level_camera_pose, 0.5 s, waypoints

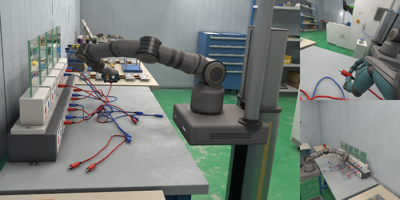R -163 343 1544, -1 84 54, 100 -1 2, 2, tips 13 29 90, 16 49 92, 5 38 52. Base. Camera 439, 1 26 97, 100 -5 0
R459586636499584554600499502002t500500500i500500500m500500500 B500500500

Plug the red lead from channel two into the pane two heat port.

R459586635499584554600499502000t501507497i501493496
